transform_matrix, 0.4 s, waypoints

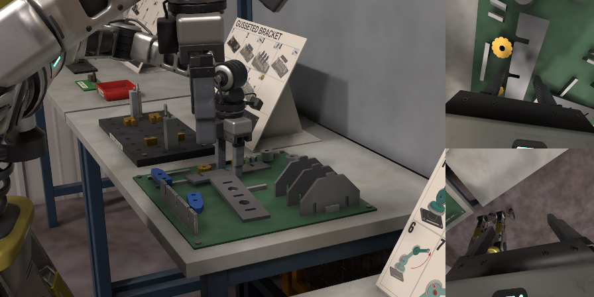R 330 -400 1168, 0 0 -100, 0 -100 0, 110. L 415 316 843, -4 -1 -100, 44 -90 -1, 59. Base. Camera 294 -1198 1395, 7 95 -32, 100 -8 -4
right matrix: 1.000 -0.001 0.000 0.330 -0.001 -1.000 0.001 -0.400 0.000 -0.001 -1.000 1.168; gripper: 0.110
left matrix: 0.896 0.443 -0.040 0.415 0.443 -0.896 -0.007 0.316 -0.039 -0.011 -0.999 0.843; gripper: 0.059
base: 0.000 0.000 0.000

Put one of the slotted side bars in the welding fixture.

left matrix: 0.896 0.443 -0.040 0.415 0.443 -0.897 -0.008 0.316 -0.039 -0.011 -0.999 0.843; gripper: 0.019
